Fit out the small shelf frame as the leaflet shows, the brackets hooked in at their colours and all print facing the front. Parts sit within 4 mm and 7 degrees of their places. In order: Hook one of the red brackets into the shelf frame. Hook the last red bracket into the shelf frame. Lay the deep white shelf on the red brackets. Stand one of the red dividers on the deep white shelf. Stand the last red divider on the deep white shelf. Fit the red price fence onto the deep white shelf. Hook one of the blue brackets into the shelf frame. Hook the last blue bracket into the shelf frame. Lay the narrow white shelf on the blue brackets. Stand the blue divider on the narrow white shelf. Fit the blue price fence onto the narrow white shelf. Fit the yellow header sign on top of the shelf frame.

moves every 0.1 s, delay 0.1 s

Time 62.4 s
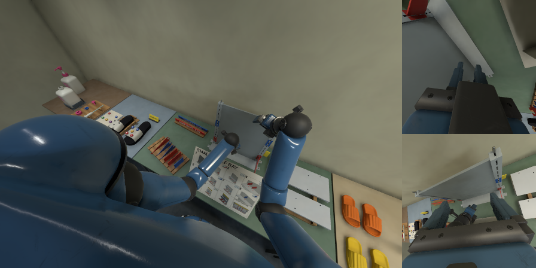C552 R572619353507576564581533451094e560638267 L546693366519594529407527476028e482648291

L462502515494482495500
L463501515494483494500
L462502515495483494500
L462502515495483494500
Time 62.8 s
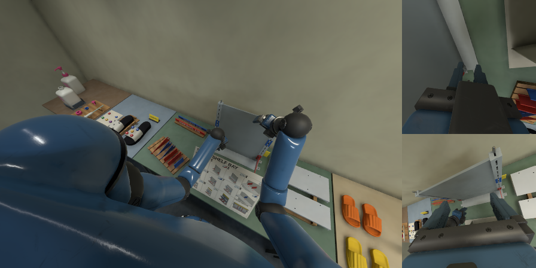C552 R572619353507576564581534451094e560638268 L530694372521594526420531449028e475650291

L462501515495483494500
L462501514495483495500
L462502514495483495500
L462502514495483494500
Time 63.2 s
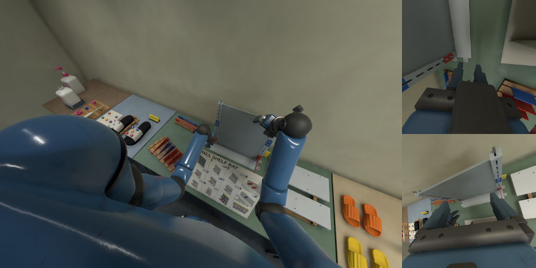C552 R572619353507576564581533451094e560638267 L513695379522594524439533428028e469651292

L461502513495482494500
L460502511495482494500
L460503510495483494500
L460504509496483494500
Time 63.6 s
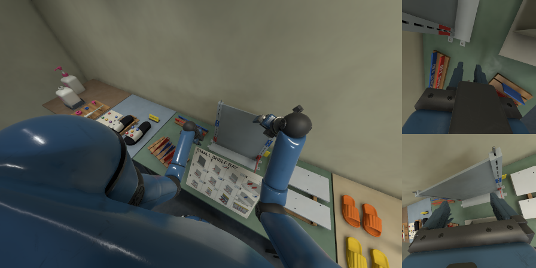C552 R572619353507576564581533451094e560638267 L495696384525594523464532412028e464651293

L459504508496483494500
L459505507495483494500
L459504507496482494500
L459504507496482494500
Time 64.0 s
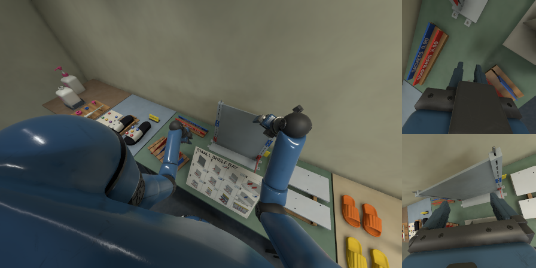C552 R572619353507576564581533451094e560638268 L477698388528593524491527404028e459651294

L459505507496483494500
L459505507496483494500
L459505506496482494500
L458504507496482494500
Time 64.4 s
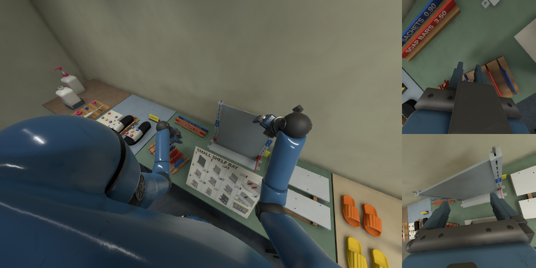C552 R572619353507576564581533451094e560638267 L459700391531592526519521404028e453650296

L458504507496483494500
L458504506496483494500
L459504506496483493500
L459504506496483493500
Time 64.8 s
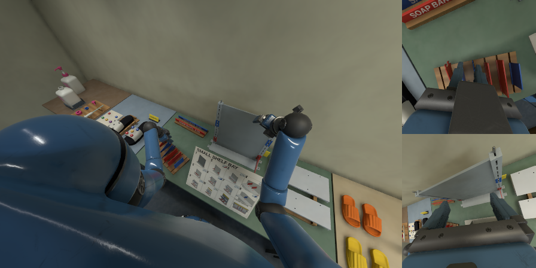C552 R572619353507576564581533451094e560638267 L441702394533590529546512412028e447648300

L459504506496483494500
L463503506496484495500
L469503505497486496500
L478502503498491497500
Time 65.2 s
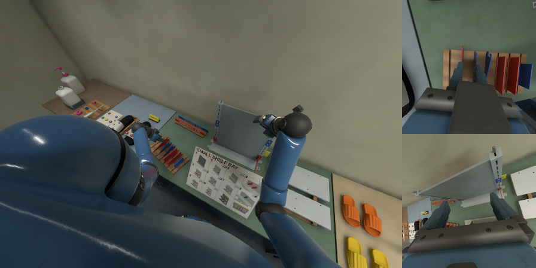C552 R572619353507576564581533451094e561638267 L424704396534589532567501426028e439644305

L487501501499495498500
L494500500499497500500
hold
L500499500500500500500
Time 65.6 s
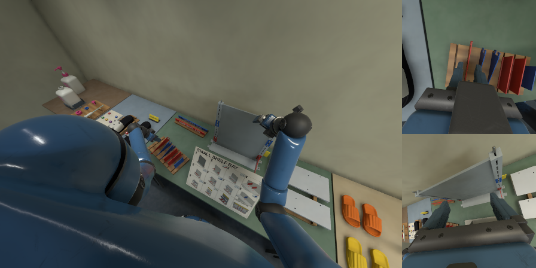C552 R572619353507576564581533451094e561638267 L419705397533589533572498431028e436642307

hold
hold
hold
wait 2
L503510501501499501500
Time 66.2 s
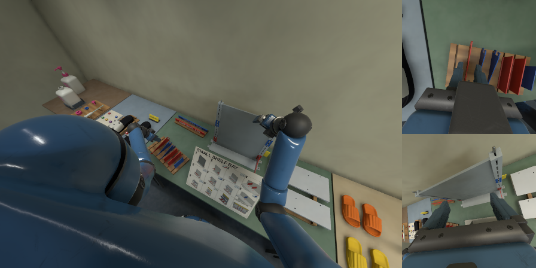C552 R572619353507576564581533451094e560638267 L419705397533588533572498431028e436642307

L505520502502499502500
L505524502502499502500
L504524504502499502500
L504524505501499501500
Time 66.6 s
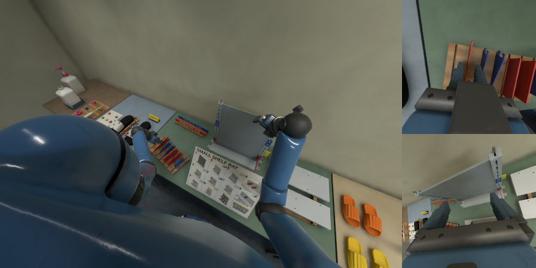C552 R572619353507576564581533451094e560638267 L420713398531588535573502432028e437643307

L504523504
L503518503
L502511502
L501505500
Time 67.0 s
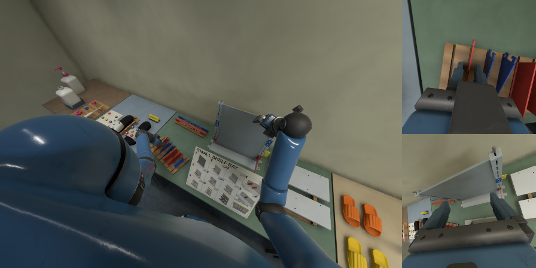C552 R572619353507576564581533451094e561638267 L422722400530588536574502432028e436640311

L500501500
hold
hold
L500500500500500500472
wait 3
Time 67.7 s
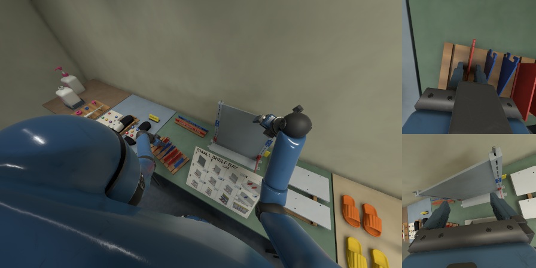C552 R572619353507576564581533451094e560638267 L422723400530588536574502432028e436639312

hold
hold
hold
hold
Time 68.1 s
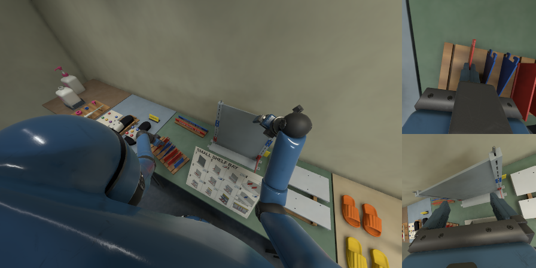C552 R572619353507576564581533451094e560638267 L422723400530588536574502432003e435639312

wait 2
L500489499
L501477500
L507468501499499501500
L516463501498498501500
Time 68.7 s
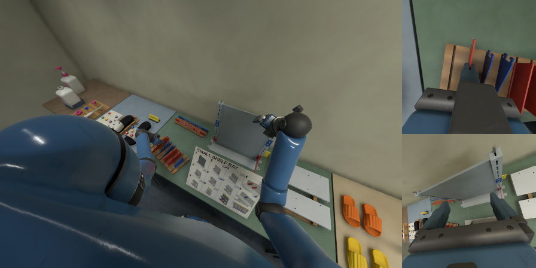C552 R572619353507576564581533451094e561638267 L422718400530588536574502432002e437641310

L529465501497498502500
L540470501496497502500
R501500500 L548479499495496502500
L552487496495496502500
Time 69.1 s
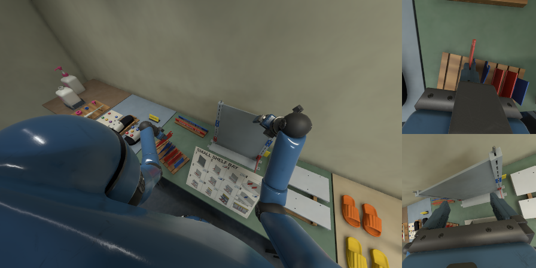C552 R572619353507576564581533451094e561638268 L437702400525591532577502436002e446646305

L553493494496496502500
L553498493496497502500
L553500493495497502500
L553501492495496502500
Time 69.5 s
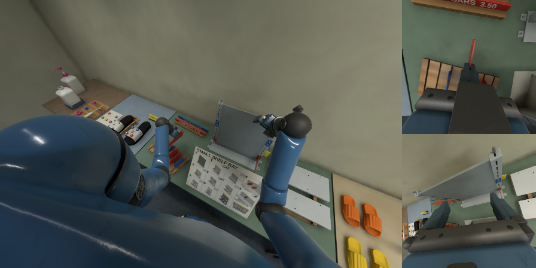C552 R572619353507576564581533451094e560638267 L460700398520594527580500440002e455647302

L553501491495496502500
L553502491496496502500
L554502491496496502500
L554503490496497502500
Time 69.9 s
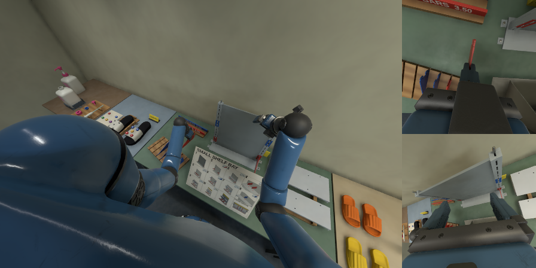C552 R572619353507576564581533451094e560638267 L480701395515596522584499445002e462647302

L552505489496497502500
L550507488496496502500
L545508488497497502500
L538508490498498502500
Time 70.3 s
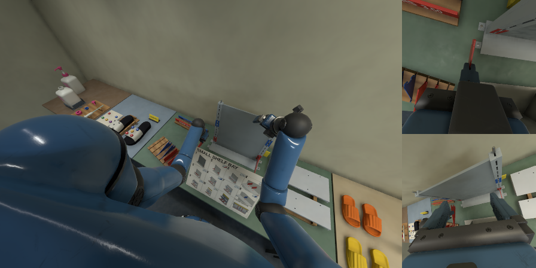C552 R572619353507576564581533451094e560638267 L504704390511598517587499450002e471645305

L527506492499498501500
L516503495
L507501498
hold
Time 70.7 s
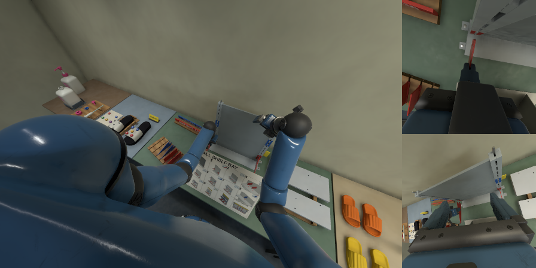C552 R572619353507576564581533451094e560638267 L516707387508599515588500453002e476643306

hold
hold
hold
hold
hold
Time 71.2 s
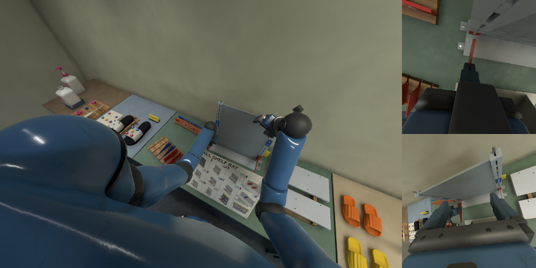C552 R572619353507576564581533451094e560638267 L517707387508598515588500452002e477643306

L501502503499500500500
L503504507
L505503509
L504501508
L503499504
